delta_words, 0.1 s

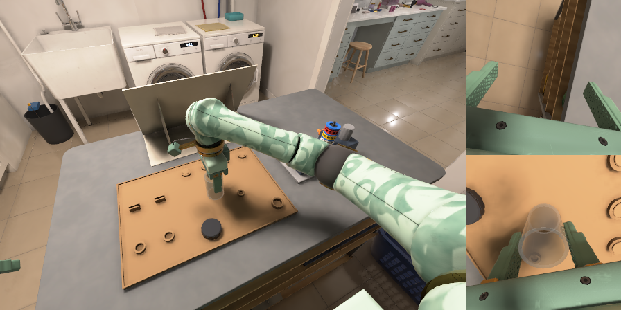R -53 459 370, 1 100 -1, -40 1 92, 51. L -493 447 117, -18 91 38, 91 0 42, 110. Base. Head -25 44. Camera 527, 0 70 72, 100 0 0

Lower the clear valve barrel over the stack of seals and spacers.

R up 1 tipaway 0 close 8 L right 0 B500500500
